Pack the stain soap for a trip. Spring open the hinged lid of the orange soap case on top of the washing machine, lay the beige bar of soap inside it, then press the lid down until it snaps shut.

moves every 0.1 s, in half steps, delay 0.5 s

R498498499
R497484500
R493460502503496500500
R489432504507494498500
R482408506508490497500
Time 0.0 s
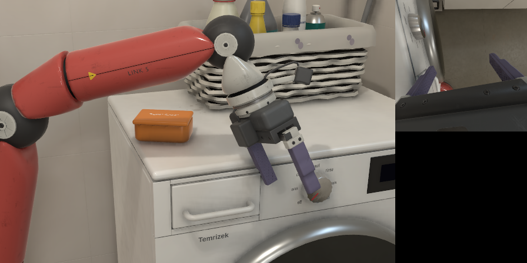C520 R535591433541590486536470412110e429568449

R473420513512484495500
R459454520518476494500
R448482524522472493500
R444492525522470493500
R445496527522470493500
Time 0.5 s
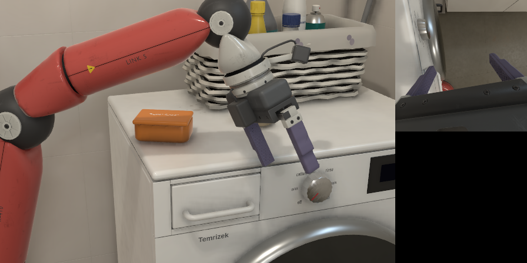C520 R534581433542590490538472412110e432568449

R445498527523470491500
R445496527525470493500
R444494525524470494500
R444496525524470494500
R441496526522470493500
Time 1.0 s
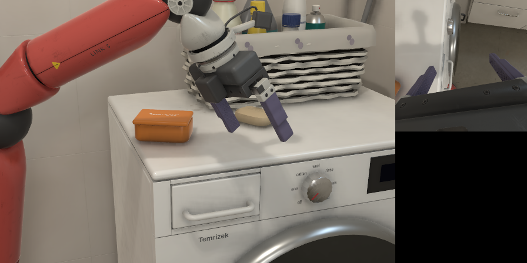C520 R523572438547588512555483418110e424567446

R442496524522470493500
R442494524524470494500
R444494525524470494500
R442494524522470493500
R441494526522470493500
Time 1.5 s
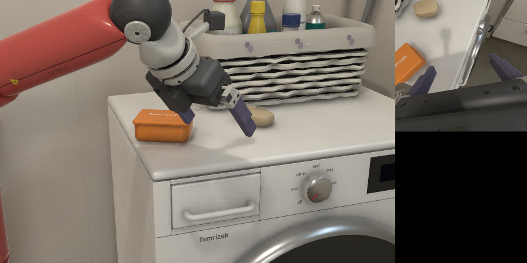C520 R507571446544577546576495436110e409566444

R442496524524470494500
R454502532524470494500
R472512545522472493500
R488516550518476494500
R497516543513484498500
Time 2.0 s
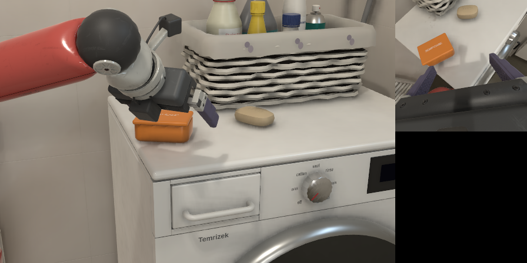C520 R492570453532562571591500459110e399567441

R502512525507490498500
hold
R500500500
hold
hold
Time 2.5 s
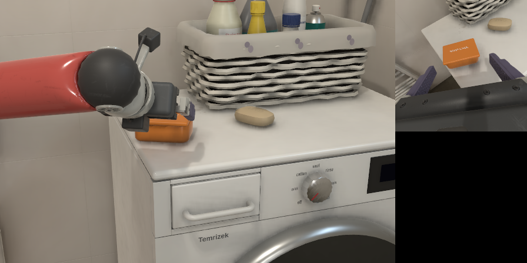C520 R483572464516546588598500482110e394568439

R502504507
R503508518
R505512528
R505514531
R505514531
R503510527
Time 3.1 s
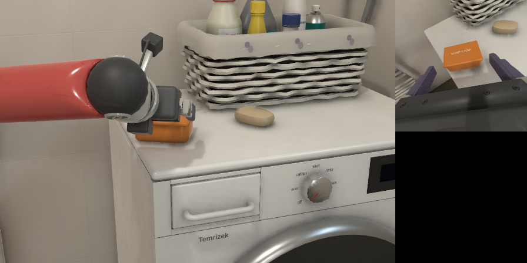C520 R483573466514544589599500485110e395568439

R503506515
R500502506
hold
R500500500
R501500498
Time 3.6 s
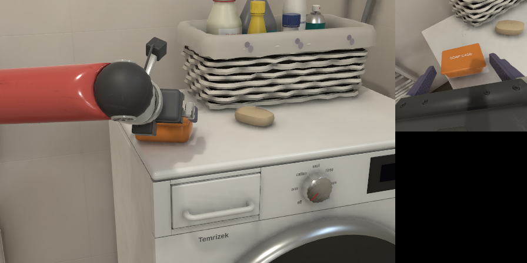C520 R484576472514544589599500485110e393568439

hold
R501500498
R501500498500500500477
hold
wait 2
R500500500499500502500
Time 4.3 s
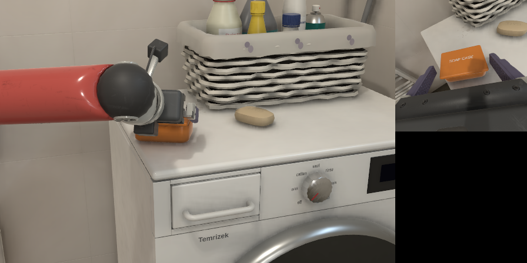C520 R485577475514544589599500484110e393568439

R500498497493500502500
R500498497487500502500
R501496498478500504500
R501494498472500505500
R501492498466502505500
